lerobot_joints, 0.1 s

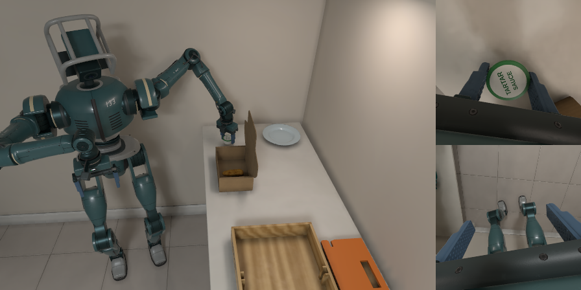R joints 99 23 -85 101 -80 96 -101, 414 -41 1071, 0 0 -100, 0 -100 0, 110. L joints 61 131 -109 110 -93 47 -81, 51 615 865, -7 11 -99, 87 48 -1, 57. Torso joints 418. Base. Camera 1273 57 1825, -74 30 -60, 38 93 0
{"right_j1.pos": 99.3, "right_j2.pos": 22.7, "right_j3.pos": -85.3, "right_j4.pos": 101.0, "right_j5.pos": -79.9, "right_j6.pos": 96.4, "right_j7.pos": -100.7, "right_grip.pos": 100, "left_j1.pos": 61.1, "left_j2.pos": 130.8, "left_j3.pos": -108.7, "left_j4.pos": 109.8, "left_j5.pos": -93.4, "left_j6.pos": 47.1, "left_j7.pos": -81.1, "left_grip.pos": 52, "t1.pos": 418.1, "forward.pos": 0.0, "left.pos": 0.0, "turn_left.pos": 0.0}

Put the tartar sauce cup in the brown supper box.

{"right_j1.pos": 99.3, "right_j2.pos": 22.7, "right_j3.pos": -85.3, "right_j4.pos": 101.0, "right_j5.pos": -79.9, "right_j6.pos": 96.4, "right_j7.pos": -100.7, "right_grip.pos": 100, "left_j1.pos": 60.0, "left_j2.pos": 131.3, "left_j3.pos": -100.0, "left_j4.pos": 113.2, "left_j5.pos": -91.8, "left_j6.pos": 55.1, "left_j7.pos": -72.3, "left_grip.pos": 48, "t1.pos": 418.2, "forward.pos": -0.1, "left.pos": 0.0, "turn_left.pos": 0.0}
